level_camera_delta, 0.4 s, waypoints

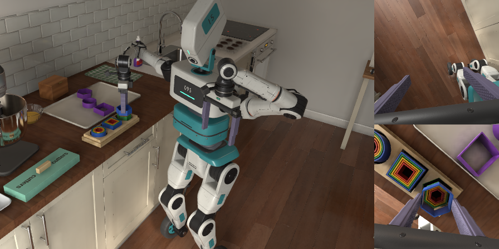R -260 926 1753, 0 100 0, -3 0 100, 71. L 172 706 1182, 0 100 0, -66 0 75, 128. Base. Camera 1017, 4 50 87, 100 -8 0

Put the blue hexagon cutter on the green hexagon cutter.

R500506500500500500491 L501500500
